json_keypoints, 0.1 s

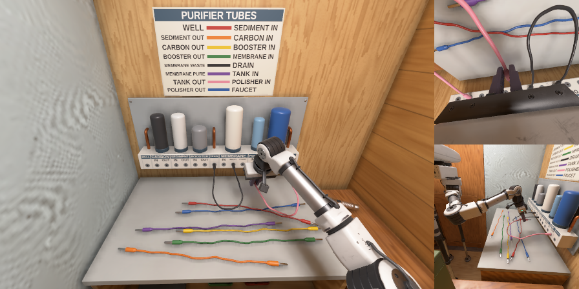R 826 -149 147, 41 6 -91, -12 99 1, 12. Base. Head 0 28. Camera 261 0 619, 88 0 -47, 0 -100 0
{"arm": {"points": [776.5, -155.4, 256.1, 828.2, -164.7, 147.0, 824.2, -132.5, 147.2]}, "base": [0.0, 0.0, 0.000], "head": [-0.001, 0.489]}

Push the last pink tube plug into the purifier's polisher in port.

{"arm": {"points": [821.0, -165.1, 250.2, 873.2, -174.1, 142.0, 872.7, -154.1, 141.9]}, "base": [-0.2, 0.0, 0.000], "head": [0.001, 0.490]}
